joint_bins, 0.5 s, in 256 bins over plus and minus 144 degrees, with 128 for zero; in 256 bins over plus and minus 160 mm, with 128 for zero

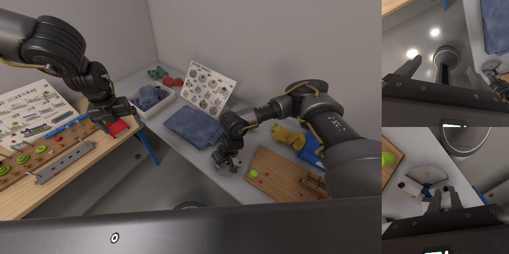R joints 80 24 -114 123 -71 -22 168, 364 -173 122, 0 0 -100, -33 95 0, 22. L joints 129 32 -127 128 -59 18 -167, 431 238 369, 0 0 -100, 22 -97 0, 110. Torso joints 922. Base. Camera 124 -5 759, 60 -3 -80, -6 -100 0

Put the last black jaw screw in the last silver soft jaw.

132 135 128 130 128 132 120 50 128 128 128 128 128 128 128 255 129 128 128 128
